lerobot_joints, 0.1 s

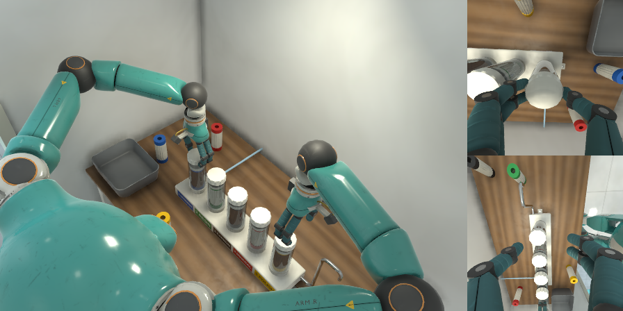R joints 114 84 -88 121 -68 86 69, 375 -249 336, 1 0 -100, -98 20 0, 69, tips 0 -44 146, 12 43 147, -12 43 147. L joints 98 55 -86 96 -82 79 137, 489 157 208, 1 0 -100, 22 98 0, 47, tips 0 32 145, 12 -33 147, -12 -32 146. Torso joints 478. Base. Camera -143 -412 1128, 56 38 -73, 60 -80 4
{"right_j1.pos": 114.5, "right_j2.pos": 84.5, "right_j3.pos": -88.0, "right_j4.pos": 120.8, "right_j5.pos": -67.7, "right_j6.pos": 86.0, "right_j7.pos": 69.5, "right_grip.pos": 55, "right_thumb_x.pos": 0.0, "right_thumb_y.pos": -43.7, "right_thumb_z.pos": 145.6, "right_index_x.pos": 11.5, "right_index_y.pos": 42.7, "right_index_z.pos": 146.7, "right_middle_x.pos": -11.5, "right_middle_y.pos": 42.7, "right_middle_z.pos": 146.7, "left_j1.pos": 98.1, "left_j2.pos": 55.5, "left_j3.pos": -86.1, "left_j4.pos": 95.6, "left_j5.pos": -82.3, "left_j6.pos": 78.6, "left_j7.pos": 137.0, "left_grip.pos": 37, "left_thumb_x.pos": 0.0, "left_thumb_y.pos": 31.7, "left_thumb_z.pos": 144.8, "left_index_x.pos": 11.5, "left_index_y.pos": -32.8, "left_index_z.pos": 146.6, "left_middle_x.pos": -11.5, "left_middle_y.pos": -31.7, "left_middle_z.pos": 146.2, "t1.pos": 477.6, "forward.pos": 0.0, "left.pos": 0.0, "turn_left.pos": 0.0}

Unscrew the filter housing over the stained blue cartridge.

{"right_j1.pos": 114.3, "right_j2.pos": 84.4, "right_j3.pos": -88.2, "right_j4.pos": 120.8, "right_j5.pos": -67.7, "right_j6.pos": 85.9, "right_j7.pos": 69.5, "right_grip.pos": 55, "right_thumb_x.pos": 0.0, "right_thumb_y.pos": -44.3, "right_thumb_z.pos": 145.9, "right_index_x.pos": 11.5, "right_index_y.pos": 42.3, "right_index_z.pos": 146.4, "right_middle_x.pos": -11.5, "right_middle_y.pos": 42.5, "right_middle_z.pos": 146.8, "left_j1.pos": 98.8, "left_j2.pos": 55.5, "left_j3.pos": -86.8, "left_j4.pos": 95.8, "left_j5.pos": -82.2, "left_j6.pos": 78.4, "left_j7.pos": 161.2, "left_grip.pos": 26, "left_thumb_x.pos": 0.0, "left_thumb_y.pos": -7.2, "left_thumb_z.pos": 127.7, "left_index_x.pos": 11.5, "left_index_y.pos": 0.3, "left_index_z.pos": 135.5, "left_middle_x.pos": -11.5, "left_middle_y.pos": -0.6, "left_middle_z.pos": 136.1, "t1.pos": 478.4, "forward.pos": 0.0, "left.pos": 0.0, "turn_left.pos": 0.0}
